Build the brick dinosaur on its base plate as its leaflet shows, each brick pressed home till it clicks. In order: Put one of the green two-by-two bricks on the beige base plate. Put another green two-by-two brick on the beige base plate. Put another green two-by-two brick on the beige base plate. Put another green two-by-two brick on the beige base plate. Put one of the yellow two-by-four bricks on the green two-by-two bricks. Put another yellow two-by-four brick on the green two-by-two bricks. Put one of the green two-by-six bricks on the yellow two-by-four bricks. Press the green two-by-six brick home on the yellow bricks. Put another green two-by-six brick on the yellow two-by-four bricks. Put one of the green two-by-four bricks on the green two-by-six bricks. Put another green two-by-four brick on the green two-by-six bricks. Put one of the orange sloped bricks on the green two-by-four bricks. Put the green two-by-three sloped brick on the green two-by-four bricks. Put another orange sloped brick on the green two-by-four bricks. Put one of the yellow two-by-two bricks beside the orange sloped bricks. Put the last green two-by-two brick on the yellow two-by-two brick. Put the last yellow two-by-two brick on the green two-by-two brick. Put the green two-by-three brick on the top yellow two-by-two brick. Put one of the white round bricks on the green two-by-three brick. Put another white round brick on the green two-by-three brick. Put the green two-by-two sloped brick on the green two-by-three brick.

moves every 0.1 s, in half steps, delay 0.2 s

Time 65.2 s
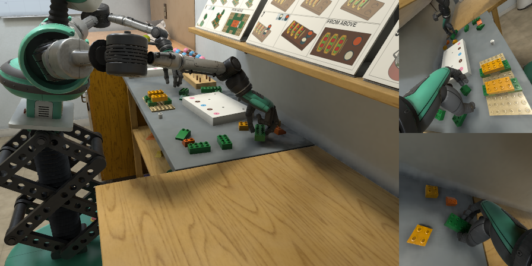C523 R544598488503600499598497480031t515521624i524567626m506566625r490540566l478539559e454532442 L472591602500600498434501575052t515487624i523420625m506420625r490459563l478460557e384524658

R408484593501484502500t504539484i497480493m500483492r500500497l501501497 L601514554502438499500e554500477
R406492591499482503500i497479492m499482492r500500497 L603514553502440499500r500500502l500500501e559496469
R405494592499484503500r500500497l500500498 L600514552502440499500e564500466
R403494593499484503500r500500497l500500498e513484525 L594514549502444499500e559506462
R403494593502484503500r500500497l500500498e518482531 L583516544502448499500l501501501
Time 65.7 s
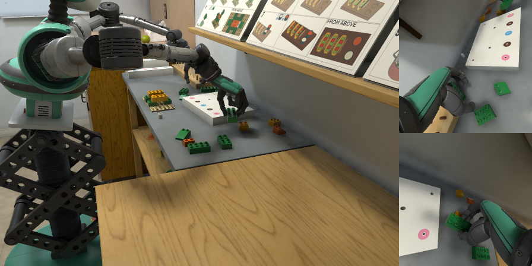C523 R522592510504600500600496493025t515526624i524565625m506566625r490540562l479540556e452528440 L497594616500600498405500531052t515487624i523420625m506420625r490459566l478460559e396524653

R404490595502482503500e520478539 L564516533502460499500
R402496592499484503500r500501497l500501498e526480548 L543524522502472499500
R405492592499484503500e527478561 L524514511502486499500
R406492594499484503500e528476565
R403494593499484503500t505538484r499501499l500501498e528482577 L498504501
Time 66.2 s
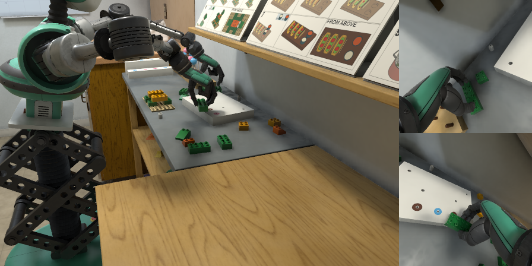C523 R498590534503600500600497507025t515526624i525565625m506566625r490540558l479541553e457524448 L513598625500600499400500497052t515487624i523420625m506420625r490459566l479461560e410525644

R405490592501484502500e524480585
R404492591501484502500e520480590
R405492592501482502500r500502499e513480598
R405494592499484503500
R408494590499484503500 L500500500
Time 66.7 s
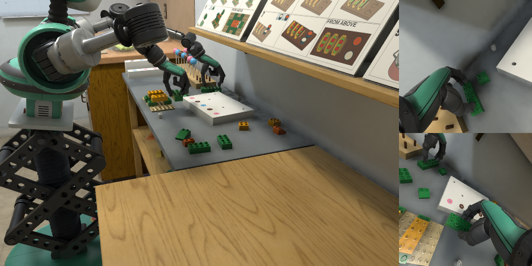C523 R474588558502600500598498521025t515526624i525565625m506566625r490541557l478542551e463518469 L514599625500600500400500496052t515487624i523420625m506420625r490459566l479461560e411525643

R418494579501486502500
R431496566501488502500
R451502546501492502500
R469508529501494502500
R486514511
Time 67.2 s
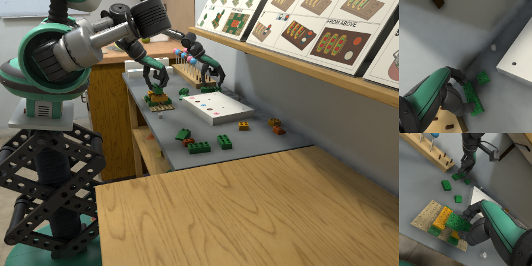C523 R453587578501600500595500532025t515526624i525565625m506566625r490543556l478542551e463516493 L514599625500600500400500496052t515487624i523420625m506420625r490459566l479461560e411526643

R495514503
hold
hold
hold
hold
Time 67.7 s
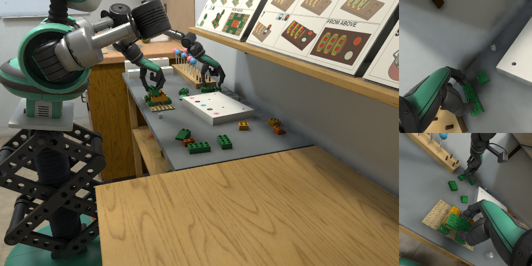C523 R450590580500600500594500534025t515526624i525565625m506566625r490543556l478542551e463517499 L514599625500600500400500496052t515487624i523420625m506420625r490459566l479461560e411526643

R500500500
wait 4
R497498499
hold
hold
Rt506538484i496478492
hold
Lt500503500i501497500m500497500
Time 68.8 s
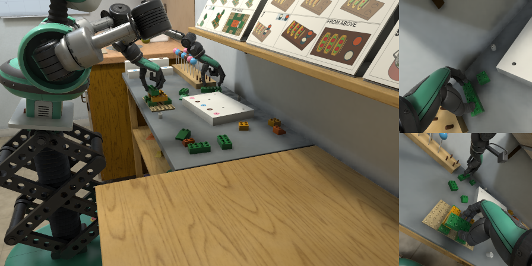C523 R450590580500600500594500534025t515526624i525565625m506566625r490543556l478542551e463517499 L514599625500600500400500496052t515487624i523420625m506420625r490459566l479461560e411526643

R498498501504504500500 Lt500508500i501491500m500492500
R499496503507508500500 Lt500514500i500486500m500486500
R501498502506508501500 Lt500517500i500483500m500483500
R503502501 Lt500518499i500484499m500482500
R502504499 Li500489499
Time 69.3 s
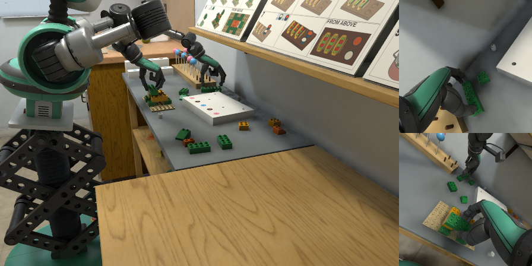C523 R450589581500600503595499531025t516525624i523566625m506566625r490543556l478542551e463517499 L514599625500600500400500496073t515497624i524409625m506409625r490459566l479461560e411526643

R502504499 Li500494499
R503504498
R503506498
R503506498
R502504499
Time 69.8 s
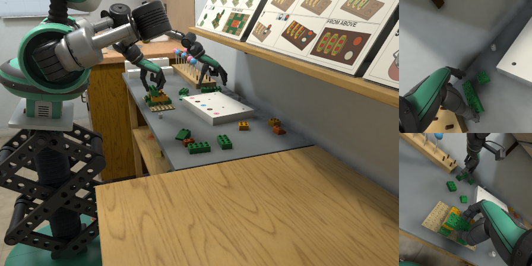C523 R451591581500600503595499530025t516525624i523566625m506566625r490543556l478542551e463518499 L514599625500600500400500496096t515512623i524394624m506394625r490459566l479461560e411526643

R501506502
hold
R498508501t503538484
R498512501
R498520501
R499528498
R499532498i498480493
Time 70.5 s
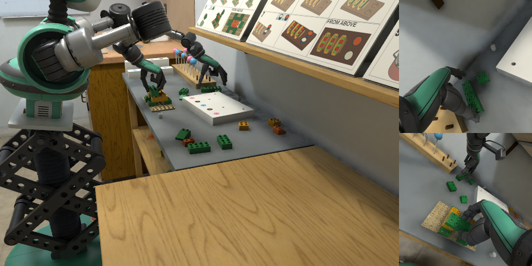C523 R451591581500600504595499530025t516525624i523565625m505565624r490543556l478542551e463518499 L514599625500600500400500496096t515512623i524394624m506394625r490459566l479461560e411526643

R499536498
R499536498
hold
hold
hold
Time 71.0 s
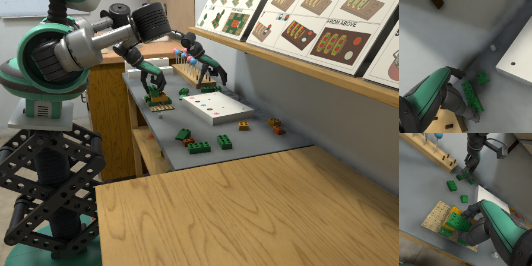C523 R451593581501600504595498530025t515524624i524565625m505564623r490543556l478542551e464519499 L513599625500600500400500496096t515512623i524394624m506394625r490459566l479461560e411526643

hold
L504502502
L505502504
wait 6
R497518499t502521494i499490497m500492497
R497508499t500499500i500499500m500499500
R497504499i500501500m500501500
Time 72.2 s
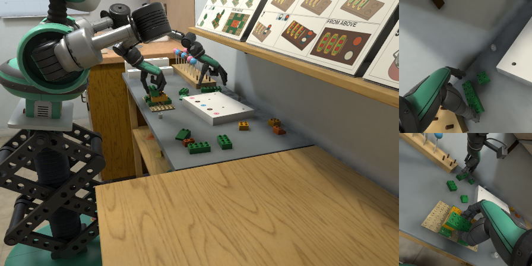C523 R451593581501600504595498530025t515524624i524565625m505564623r490543556l478542551e464519499 L514598625500600500400500496096t515512623i524394624m506394625r490459566l479461560e411526643

R497500499t500499500i500501500m500501500
R498498497497498499500t500499500i500502500m500502500
R498496497497496499500t500498500i500503500m500502500
R501496497494496499500t500494500i500508500m500509501r500499504l500499503
Rt500496500
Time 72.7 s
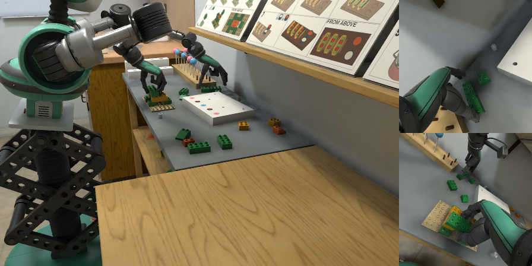C523 R451592581500600503595499530030t515521624i524567625m506567623r490543556l478542551e464519499 L514599625500600500400500496096t515512623i524394624m506394625r490459566l479461560e411526643

R502498499497498499500t500498500m500505501r500498507l501498506
R499500498t500501500m501501501l500499503
Rr500501503l500500503
Rr500500502l500500502
Rt500504500i500497500m500498500r500499503l501499503
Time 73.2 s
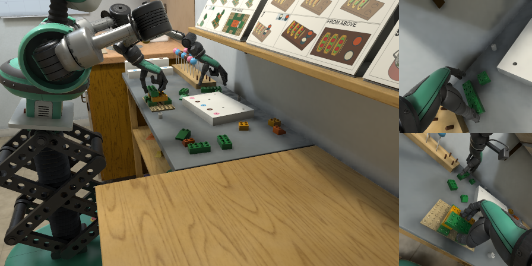C523 R451592580500600500595500533042t515518624i524575625m506575625r490541563l478540556e463518499 L514599625500600500400500496096t515512623i524394624m506394625r490459566l479461560e411526643

Rt500505500i500495500m500495500
Rt500505500i500495500
Rt500505500i500494500m500495500
Rt500504500i500494500m500495500
Rt500504500i500494500m500495500
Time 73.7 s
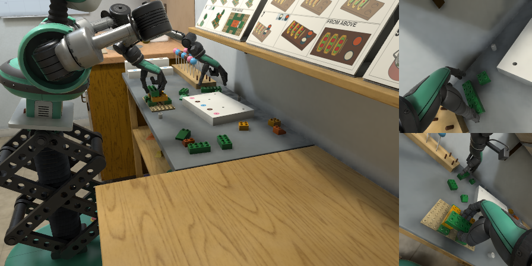C523 R451592580500600500595500533032t515523624i524570625m507570625r490540566l479539559e463518499 L514599625500600500400500496096t515512623i524394624m506394625r490459566l479461560e411526643

Rt500501500i499498500m499500500
Rt501516496i498493498m499495498r500500499l500500499
Rt503530489i498486495m499488494r500500497l500500497
Rt505540483i497480493m500482492l501500497
Rt504538484r500500497
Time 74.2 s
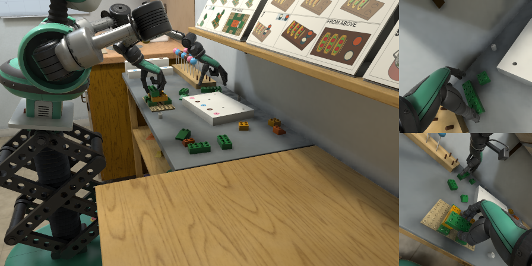C523 R451592580500600500595500533027t515525624i524567626m506567625r490540566l479539559e463518499 L514599625500600500400500496096t515512623i524394624m506394625r490459566l479461560e411526643

Ri497479492m499481492r500500497l501501497
hold
Rr500500497
R500500500i498479493r500500497l500500498
R500502500
R500508500
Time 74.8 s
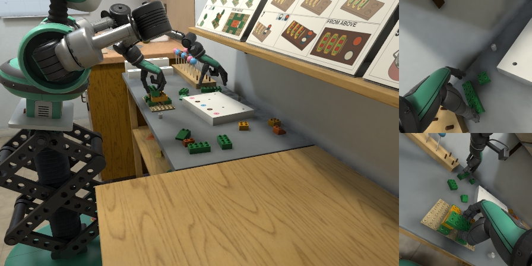C523 R451592580500600500595500533025t515526624i523566625m505566625r490540560l479540554e463518499 L514599625500600500400500496096t515512623i524394624m506394625r490459566l479461560e411526643

R500514500m500482493r500501498l500501498
R500520500
R500528500
R499532498i497480493r499501499l500501499
R497532499
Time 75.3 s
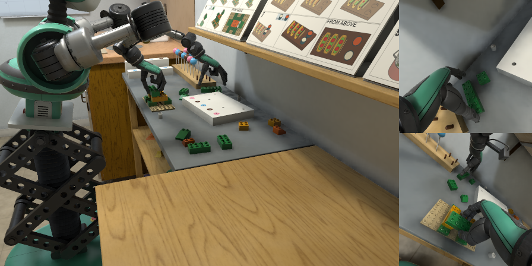C523 R451592580501600501595499532025t515526624i524566625m506566625r490541557l479541551e463519499 L514598625500600500400500496096t515512623i524394624m506394625r490459566l479461560e411526643

hold
R499530498t505539483r500502499
hold
hold
R499520498
R499514498
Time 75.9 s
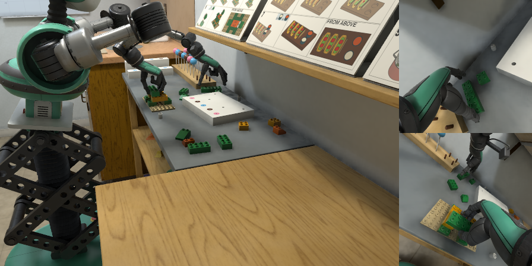C523 R451593580501600501595498532025t514526624i523566625m506566624r490543556l478542550e464519499 L514599625500600500400500496096t515512623i524394624m506394625r490459566l479461560e411526643

R499508498
R499502498 L501500502
R497502499
hold
hold
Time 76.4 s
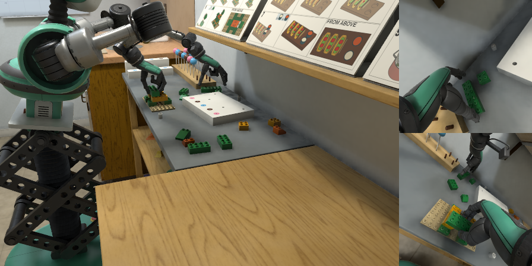C523 R451593580501600500595499532025t515526624i524566625m506566625r490543556l478542550e464519499 L514599625500600500400500496096t515512623i524394624m506394625r490459566l479461560e411526643

R499498498
R499492498
R500486500
R500486500
R500490500
hold
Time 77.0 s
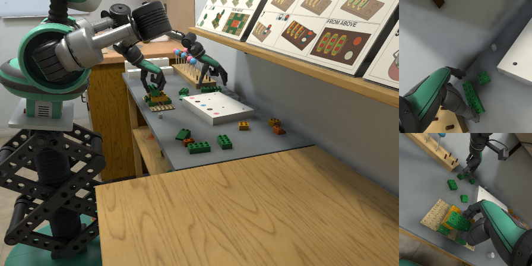C523 R451592580500600500595500533025t515526624i524566625m506566625r490543556l478542550e463518499 L514599625500600500400500496096t515512623i524394624m506394625r490459566l479461560e411526643

hold
hold
hold
R496506505500498500500
R494512506
R496512505500498500500
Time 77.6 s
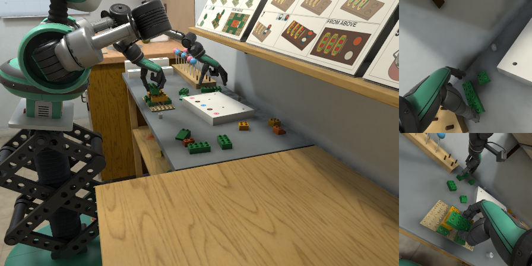C523 R451590580500600500595500533025t515526624i524566625m506566625r490543556l478542550e463518499 L514599625500600500400500496096t515512623i524394624m506394625r490459566l479461560e411526643

R500508500
R502506499
R503506498
R503504498
R503506498
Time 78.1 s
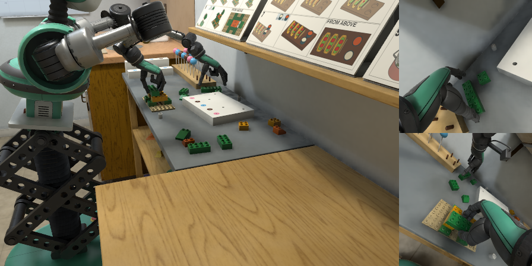C523 R451593581500600500594500534025t515526624i524566625m506566625r490543556l478542550e463519500 L514599625500600500400500496096t515512623i524394624m506394625r490459566l479461560e411526643

R503508498
hold
R500508500
hold
R498510501
R498514501
R498522501
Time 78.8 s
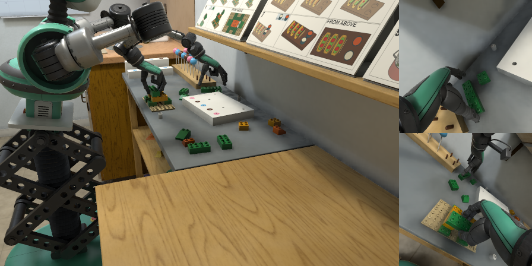C523 R451593581501600500594499534025t515526624i524566625m506566625r490543556l478542550e464519499 L514599625500600500400500496096t515512623i524394624m506394625r490459566l479461560e411526643

R500532500
R499536498
R499536498
hold
hold
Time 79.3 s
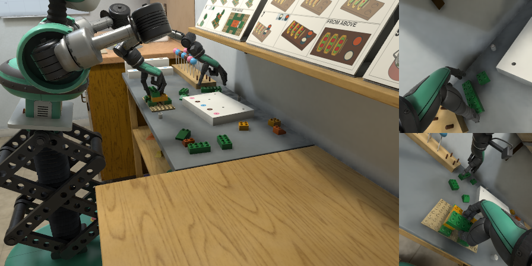C523 R451594581501600501594498533025t514525624i523565625m506565624r490543556l478542550e464520500 L514598625500600500400500496096t515512623i524394624m506394625r490459566l479461560e411526643

Rt502531486i497480493m499489495
hold
R499498498500500500500
hold
hold
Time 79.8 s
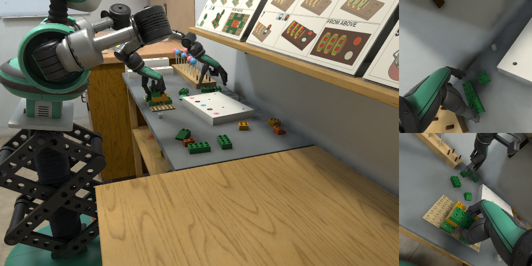C523 R451598581501600499594499534011t517533623i522562625m505557622r490543555l478542550e464521501 L514599625500600500400500496096t515512623i524394624m506394625r490459566l479461560e411526643

hold
Rt500527489i499483494m500492497
Rt499512496i500493498m500497499
Rt500499500i499500500m499500500
Ri499501500m500501500
Rt500499500i499501500m500502500
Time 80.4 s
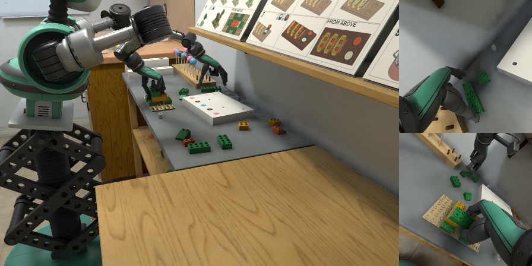C523 R451598581501600499594499534012t517533623i523562625m506557623r490543555l478542550e464521502 L514599625500600500400500496096t515512623i524394624m506394625r490459566l479461560e411526643

Rt500499500i500502500m500502500
Rt500497500i500504500m500505500
Rt499489500i501511500m500514501r500497503l500499503
Rt499486501i501513500m501520501r500498507l501497504
Rt499489501i501509500m501516501r500499505l501498506
Rt499495501i501504500m501506501r500500503l500499503
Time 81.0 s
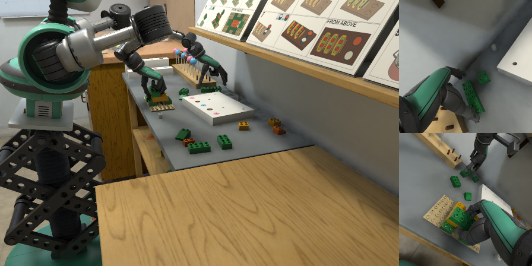C523 R451598581501600499594499534025t517527623i522569625m506565623r490542556l478541551e464521501 L514599625500600500400500496096t515512623i524394624m506394625r490459566l479461560e411526643

Ri501501500m500499501r500500502l500500502
Ri501501500r500500502l500500502
Ri501501500r500500502l501499502
Rr500500502l501500502
R498502501r500500503l501500502
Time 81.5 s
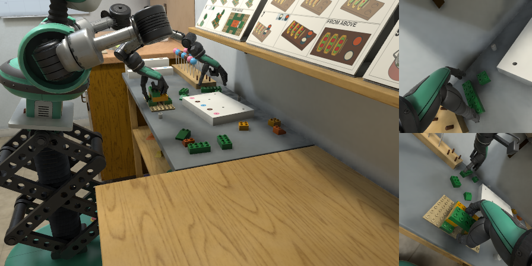C523 R451598581501600499594499534046t515516625i524578625m506578625r490541563l478539557e464521501 L514599625500600500400500496096t515512623i524394624m506394625r490459566l479461560e411526643

R498504501501500502500r500500503
R498502501r500499503l500500501
R498500501r500499503
R501492502r500499503
R504480502i500499500
R506472501501502502500r499500500
R504470500r500500499
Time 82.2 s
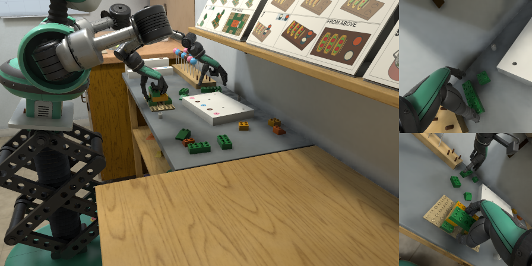C523 R451598581501600500594500534046t515516625i524578625m506577625r490540567l479539559e464521501 L514599625500600500400500496096t515512623i524394624m506394625r490459566l479461560e411526643

R503480501
Rr500501499
R500498500
hold
Rt500502500i500499500m500498500
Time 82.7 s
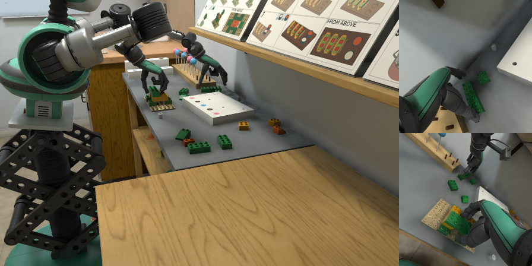C523 R452592581500600500594500533046t515516625i524578625m506577625r490540567l479539559e464519499 L514599625500600500400500496096t515512623i524394624m506394625r490459566l479461560e411526643

R500490500t500505500i500495500m500495500
R500478500t500505500m500495500
R499472503t500505500i500495500m500495500
R496474505t500505500i500495500m500495500
R496482512t500505500i500495500m500495500
R493490519t500505500i500495500m500495500
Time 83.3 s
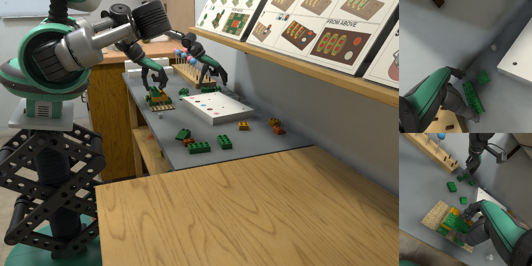C523 R452589581500600500594500533036t515521625i524573625m506572625r490540567l479539559e463517499 L514599625500600500400500496096t515512623i524394624m506394625r490459566l479461560e411526643

R491496523t500505500i500495500m500495500
R490498525t500505500i500495500m500495500
R490500525t500505500i500495500m500495500
R492502522t499505500i500495500m500495500
R496504512t499505500i500495500m500495500
